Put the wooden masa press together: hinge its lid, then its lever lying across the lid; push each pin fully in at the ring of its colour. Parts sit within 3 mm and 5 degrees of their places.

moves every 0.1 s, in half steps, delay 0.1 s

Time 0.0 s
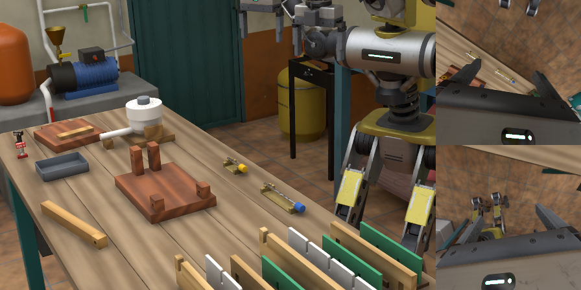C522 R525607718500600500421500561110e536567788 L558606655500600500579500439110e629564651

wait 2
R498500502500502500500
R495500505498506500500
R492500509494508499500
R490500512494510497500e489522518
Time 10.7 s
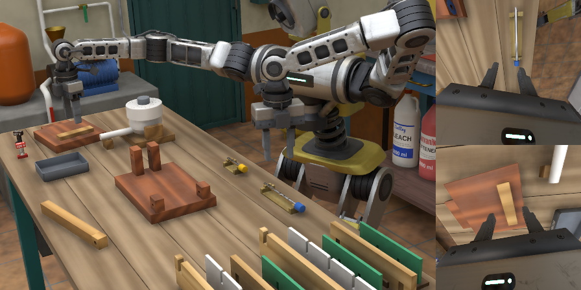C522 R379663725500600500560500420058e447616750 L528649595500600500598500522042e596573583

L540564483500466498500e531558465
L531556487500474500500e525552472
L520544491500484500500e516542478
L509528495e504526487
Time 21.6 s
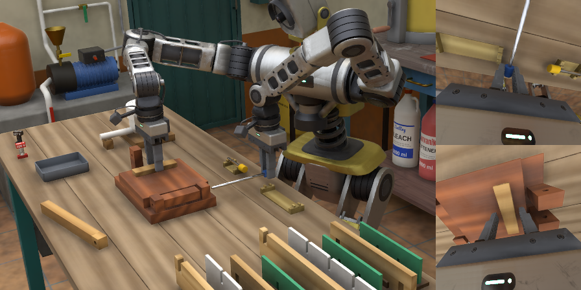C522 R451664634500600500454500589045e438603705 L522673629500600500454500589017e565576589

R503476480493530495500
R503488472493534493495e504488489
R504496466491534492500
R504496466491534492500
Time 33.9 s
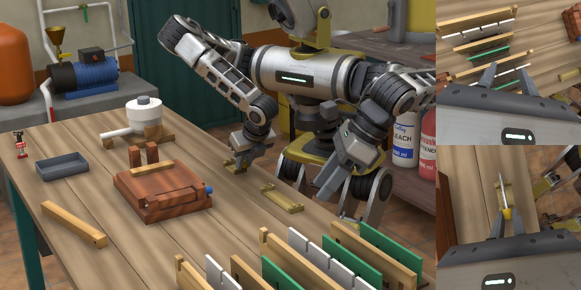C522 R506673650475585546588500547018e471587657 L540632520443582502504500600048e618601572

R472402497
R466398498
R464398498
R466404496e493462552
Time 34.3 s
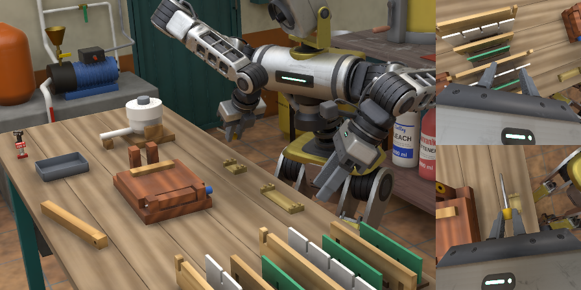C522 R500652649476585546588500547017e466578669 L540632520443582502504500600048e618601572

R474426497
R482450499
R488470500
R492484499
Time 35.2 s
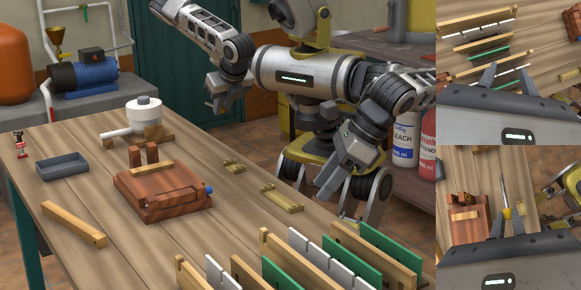C522 R494636649475585546588500547017e465571679 L540632520443582502504500600048e618601572

B500500494
B500500484
B500500472
L496500501 B500500461
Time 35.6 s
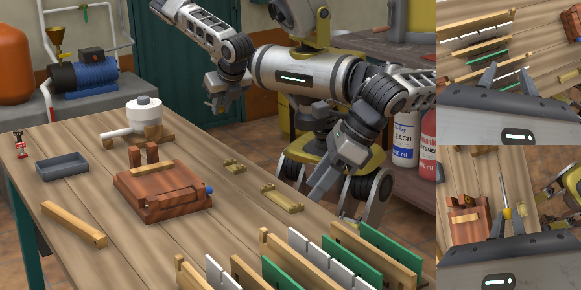C522 R493636651477585547590500544017e465571681 L534632521443582504508500600048e616601570

R500500502 B500500451
B500500443
L498500500 B501500436
B501500430
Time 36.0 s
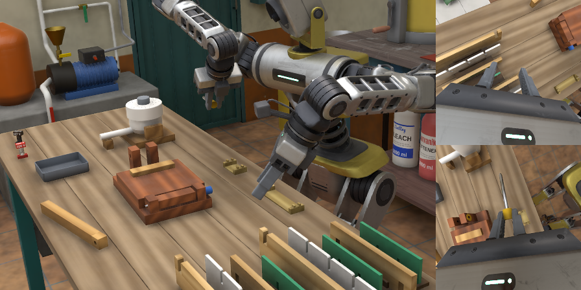C522 R489636662485585550595500530017e465571694 L509632527445582513523500597048e599601564

R498500500 B500500425
L500500502 B500500423
B501500423
R500500500 B501500424
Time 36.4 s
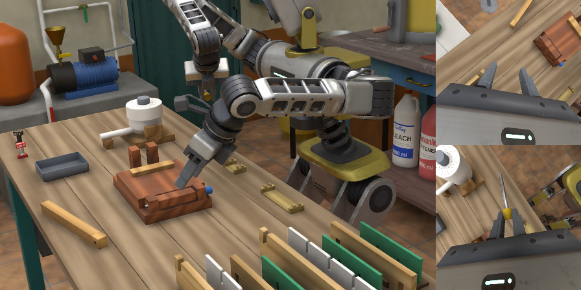C522 R485636679496585552600500507017e469571715 L474632543449582525545500589048e570601558

B500500426
B500500431
L500498500500500500500 B501500438
L500500498 B501500446
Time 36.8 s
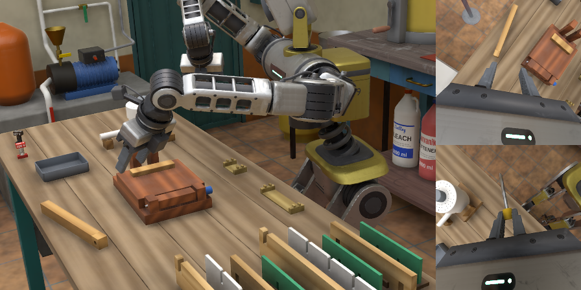C522 R485636696508585552599500486017e478571735 L445632566456582535563500578048e541601559

B500500455
L502500498 B500500465
B500500475
L500500498 B500500487
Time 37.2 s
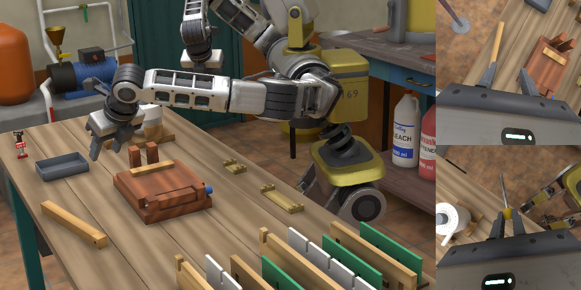C522 R487636705514585550596500473017e486571746 L430632581461583541573500569048e524601563

R500500498 L503500496
hold
hold
hold
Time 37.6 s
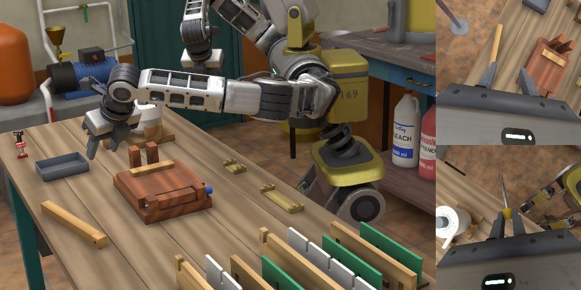C522 R487636706515585550596500472017e487571748 L429632582461582541573500568048e521601564

hold
hold
L494510497498500498500
L487524496495500495500
L475548492490500490500
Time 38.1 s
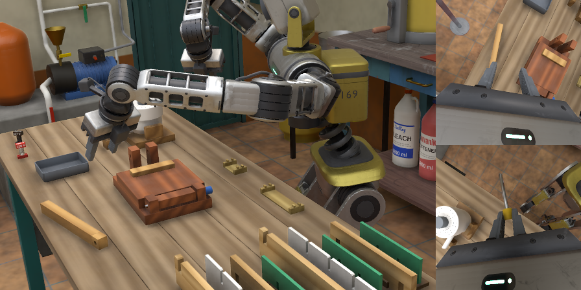C522 R488636706515585550596500472017e487571747 L428634582462583541573500568048e521601564

L468566488486500487500
L462582487484500485500
L460588485482500485500
L464586486480500484500
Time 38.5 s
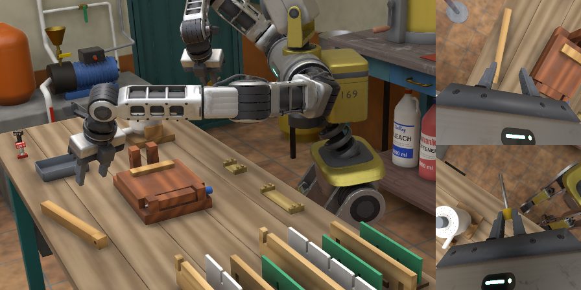C522 R487636706515585550596500472017e487571747 L421649579471590532574500568048e510604570

L470580487482500485500
L479562490490500490500
L489544494494500497500
L496526497
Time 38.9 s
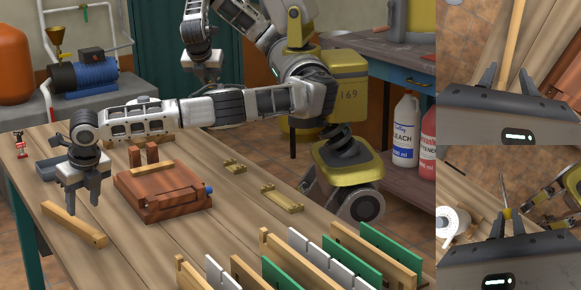C522 R487636706515585550596500472017e487571747 L415665577480595522574500568048e497610580

L498514500
L500506500
hold
hold
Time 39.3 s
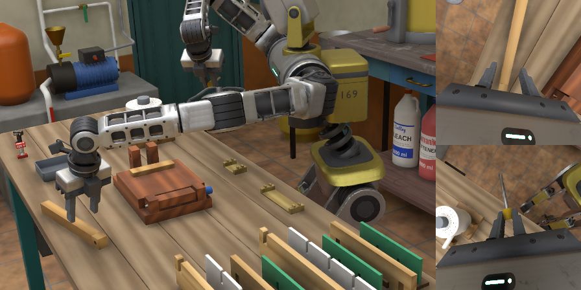C522 R487636706515585550596500472017e487571748 L415668577480595522574500568048e497612580

hold
L498512502
L498526502500500498500
L500538502
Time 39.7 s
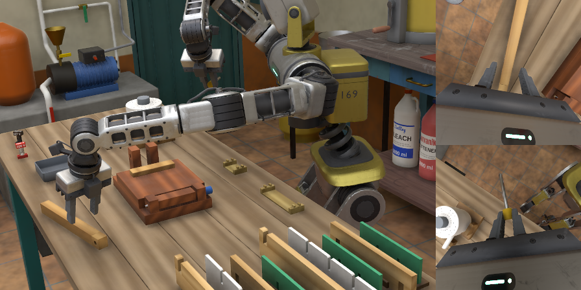C522 R488636706515585550596500472017e487571748 L415669577480596522574500568048e497612580

L500542500
L500536498
L500528500
L502516500
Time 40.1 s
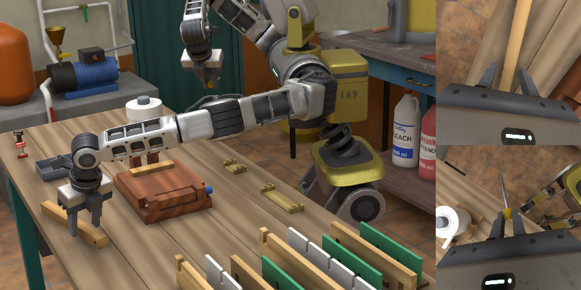C522 R487636706515585550596500472017e487571748 L415677577480596522574500568048e496617581

hold
L500500500
L498498502500500500460
L498498500500500500460
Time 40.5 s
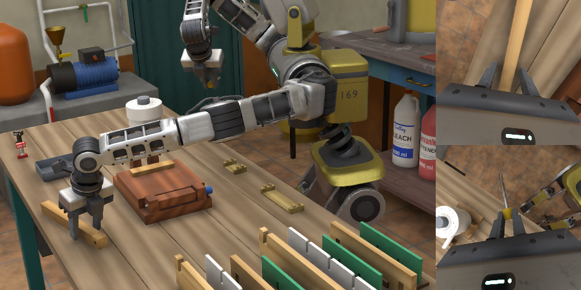C522 R487636706515585550596500472017e487571748 L415679577480596522574500568048e496617580

L500500500500500500464
hold
hold
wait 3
R499502494496492497500 L500486500
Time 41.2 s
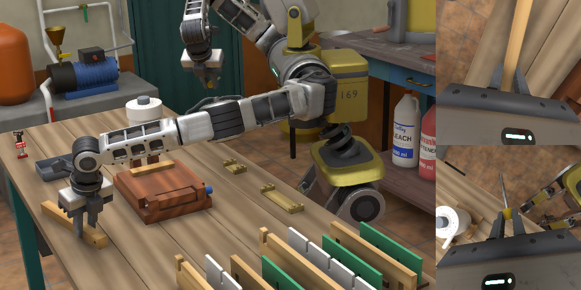C522 R487636706515585550596500472017e487571748 L415679577480596522574500568023e496617581

R496506487490484496500 L502472502500498500500
R495508483487476496500 L505466509501488496500
R494508479487470496500 L509468516501478492500
R494508477485468493500 L511472520504470489500e506468499
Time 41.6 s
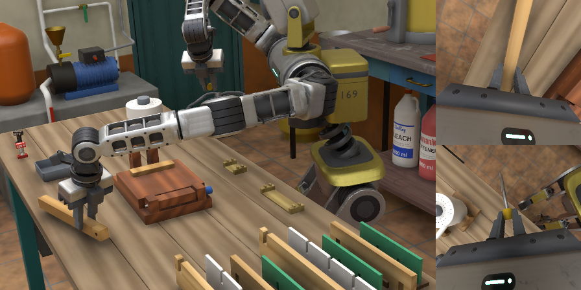C522 R487637703511588546599495486017e486573748 L416673578481596521569498572023e497615580

R494510477485468493500 L513476519504466487500e504472501
R494510479487468496500 L512480522502466486500
R494510479486468498500 L512482522502466488500
R494510479488468498500 L514482523502466488500
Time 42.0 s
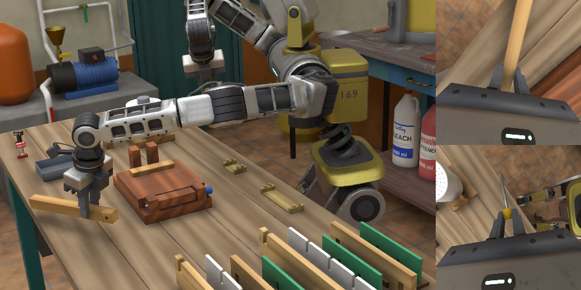C522 R485639698504592538599491511017e484576748 L418668583486597518549491587023e498609580

R494510479488468498500 L514480523500464488500
R494512477488466498500 L514482523500464488500
R494512479490466498500 L514484523500464488500
R494512479490468500500e496506497 L514484525500466490500
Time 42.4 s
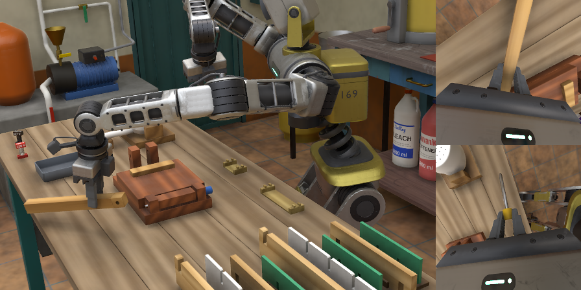C522 R484642693497595530593492536017e482579748 L422665588490598515522487597023e499605580

R494512479490466500500 L514484525500466490500
R494512479491466503500 L514484525500464490500
R494512479491466503500 L514484525500464490500e497490504
R494512479493466503500 L514486525498464489500
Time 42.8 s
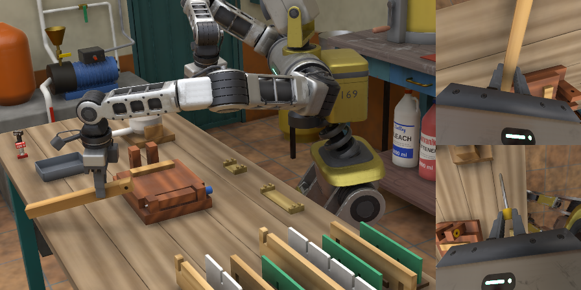C522 R482644688489597522581496559017e480581747 L425661593494599512495487599023e499601581

R493512481493466503500 L516486525498464489500
R495512481493466503500 L516486525498464489500
R495512481495466505500 L514486525496464489500
R494512479495466505500 L514488525495464491500
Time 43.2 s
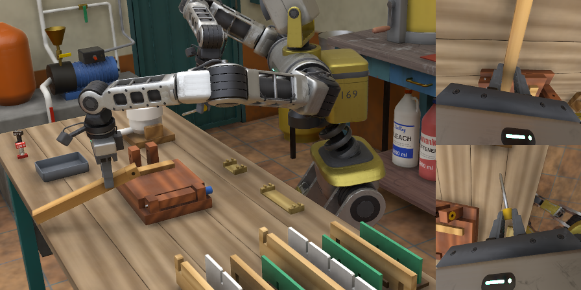C522 R481647684482598513562501578017e479583747 L428658598500600510467491594023e499598582

R494512479495466505500 L516488527495464491500e500496502
R495512481497466508500 L516488525495464491500
R495514481497466508500 L514490525495464493500
R493514481499466508500 L514488527495464493500
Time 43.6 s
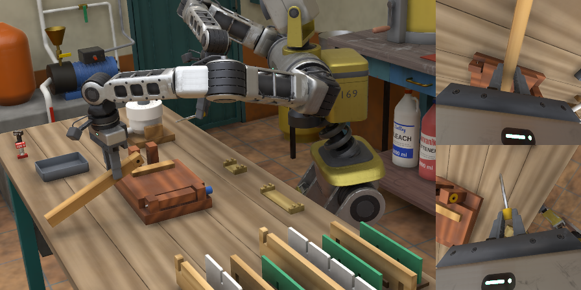C522 R480650679475597505540506592017e477586746 L431656604504600506442497582023e499596583

R493514481498466510500 L516488527494464491500
R495514481498468510500 L516488525493464493500
R495512481498468510500e499504496 L516490525493464493500
R495512481500466512500e501500496 L516492527493464493500
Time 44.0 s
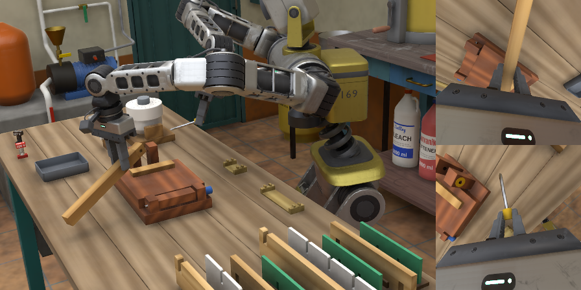C522 R478653675468595497515509598017e476588745 L434654610508600503422505563023e498593586

R493514483500466512500 L516490527491464492500
R495514483502468513500 L516490527491464494500e494498509
R495514483502468513500 L516492527491464494500
R493514481502468514500 L516494525491464494500
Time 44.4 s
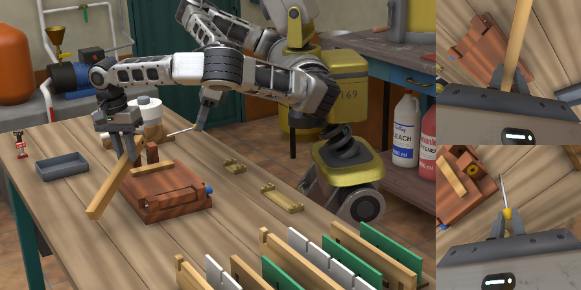C522 R477656671461592488489508599017e475589744 L438652616513599500409512539023e498591589

R493514483502468514500 L516492527491464494500
R495514483503470515500 L516494527491464494500
R493514483503472515500 L516494527491464494500
R489518484504478513500 L516496527489466494500
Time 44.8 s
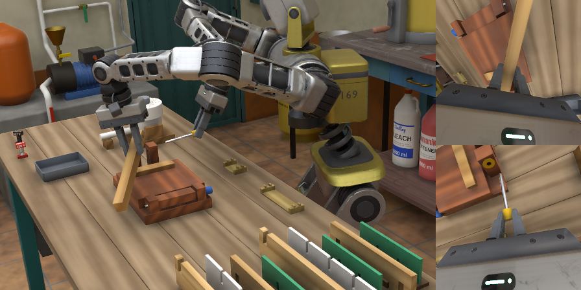C522 R476659667455587480465503594017e475590742 L441650622518598498402518511023e497589592

R486520485503486509500 L517496529489466496500
R488516488 L516498527489464496500
R491510492 L516498527489464496500
R494506499500500500500 L516498527487466496500
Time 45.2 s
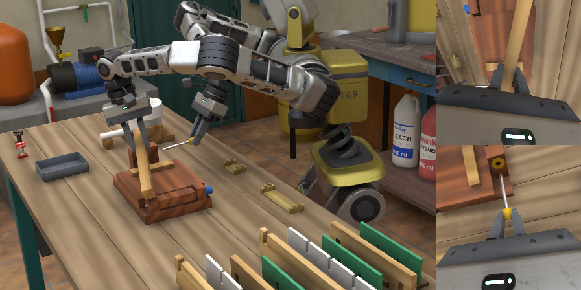C522 R473663664453585477457500590017e474592739 L445650628522597495404521483023e496586596

L516500527487468496500
L516506527489472496500
L514512523492480499500
L508514514496490499500
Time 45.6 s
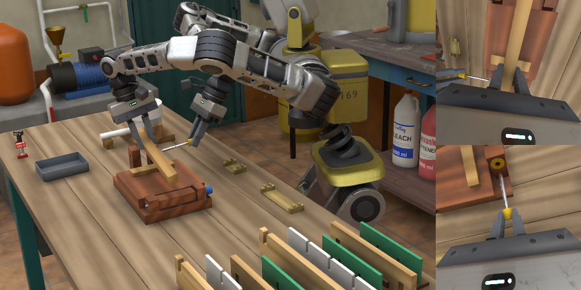C522 R473663664453585477457500590017e473593739 L448651634527596492411521460023e494585601

L501512504
L500508500
hold
L500500500
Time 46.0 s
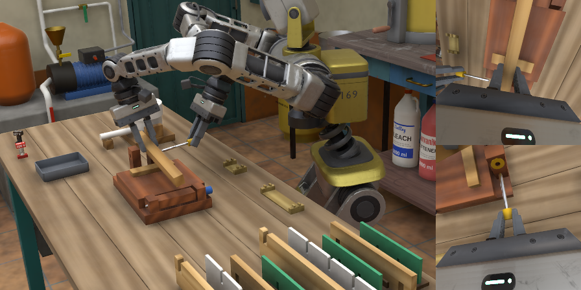C522 R473663664453585477457500590017e473593739 L449653635527596491412521457023e494585602

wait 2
L500504500
L498510500
L496514497
L496514497500500502500
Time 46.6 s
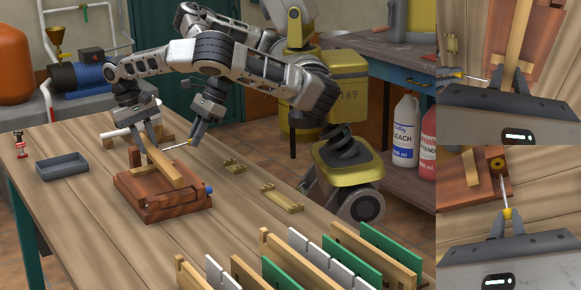C522 R473663664453585477457500590017e473593739 L448655635527596491412521458023e493586602

L498514500494500511500
L500516500488500520500
L500518498488500524500
L502518498490500523500
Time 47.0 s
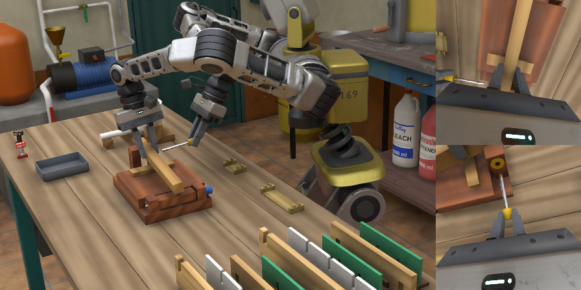C522 R473663664453585477457500590017e473593739 L448658635517598486410510457023e494584601

L500514500494500513500
L500510500
L500508500
L502504500500500500517
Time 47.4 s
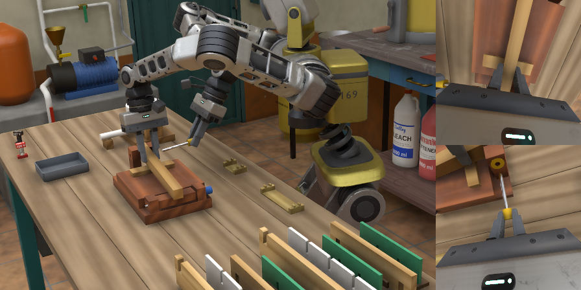C522 R473663664453585477457500590017e473593739 L448661635509598483410501457023e496582601

hold
hold
hold
L500498500
L498486500
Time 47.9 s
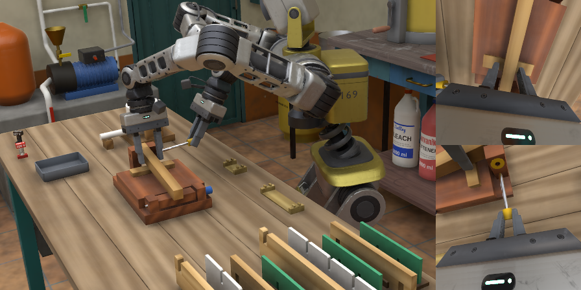C522 R473663664453585477457500590017e473593739 L449662635509598483410500457040e496582601

L495470503502500502500
L476456522511500506500
L456450541521500510500
R500500500 L451464546523500510500
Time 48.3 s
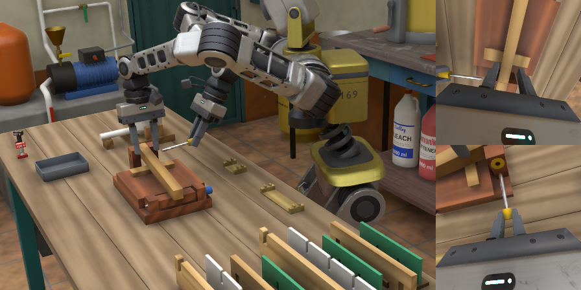C522 R473663664453585477457500590017e473593739 L445654638506599488410500457040e497581601

L457484539519500509495
L471498525511500506500
L486504512
L495506505502500500500
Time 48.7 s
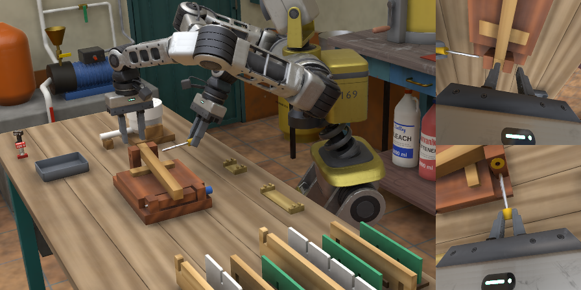C522 R473663664453585477457500590017e473593739 L437651645500600499410500457035e494583603

hold
L500500500
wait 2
R494500497497500504500 L500510500
R491500494497498506500 L500522502e497500504
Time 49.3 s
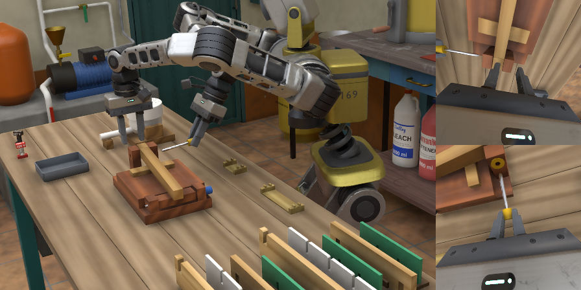C522 R473663664453585477457500590017e473593739 L437652645500600500410500457035e494583603

R489500494497498508500 L500526502
R487498494497500508500 L499520504
L499516504
L498514502
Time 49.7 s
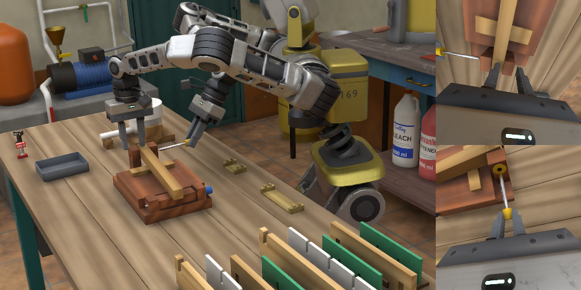C522 R470663663449582475456500590017e473593739 L437656646500600500410500457035e493584604

L500510500
hold
L500500500
L498500500500500500465
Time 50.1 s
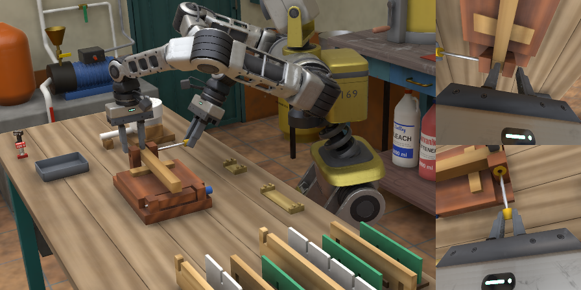C522 R470663662448582475456500590017e473593739 L437658646500600500410500457035e492585604

hold
hold
hold
R498500500
R491500494
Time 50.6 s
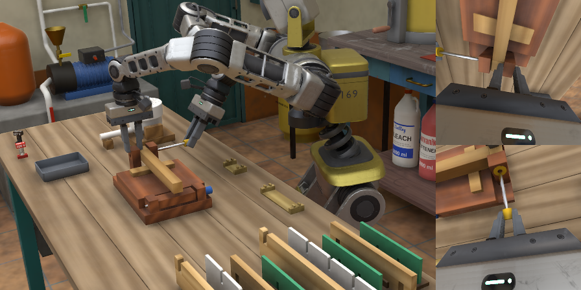C522 R470663662448582475456500590017e473593739 L436658646500600500410500457022e492585604

R481500491
R475500490
R474500487
R475502490
